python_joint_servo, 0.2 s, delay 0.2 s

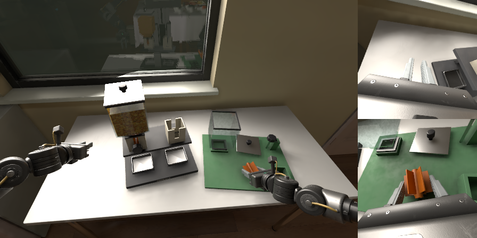R joints 44 49 -91 93 5 -32 -104, 578 -284 34, 72 22 -66, 29 -96 0, 60. L joints 5 57 -17 112 -26 -41 -105, 553 440 171, 79 0 -62, 0 -100 0, 20. Torso joints 787. Base. Camera 132 8 757, 72 7 -69, 9 -100 0
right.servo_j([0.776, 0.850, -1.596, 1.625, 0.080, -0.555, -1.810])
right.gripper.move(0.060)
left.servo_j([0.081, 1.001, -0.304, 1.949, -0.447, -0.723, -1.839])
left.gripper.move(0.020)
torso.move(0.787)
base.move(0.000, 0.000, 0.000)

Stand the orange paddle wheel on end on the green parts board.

right.servo_j([0.805, 0.876, -1.576, 1.681, 0.008, -0.587, -1.761])
right.gripper.move(0.050)
left.servo_j([0.080, 1.002, -0.304, 1.950, -0.446, -0.722, -1.838])
